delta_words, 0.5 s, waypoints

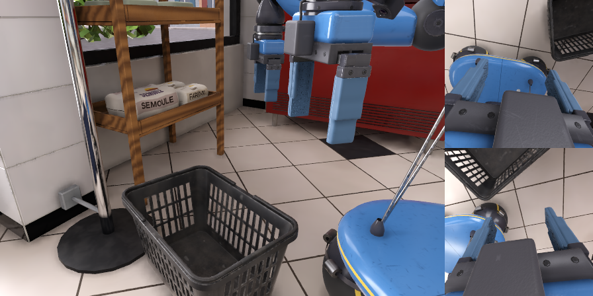R 103 168 738, -1 100 0, -18 0 98, 80. L 119 117 366, 0 100 0, -22 0 98, 94. Camera 691, 0 40 92, 100 1 0

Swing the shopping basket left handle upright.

R left 39 down 33 away 38 tipaway 2 cw 18 tipleft 6 close 20 L right 0
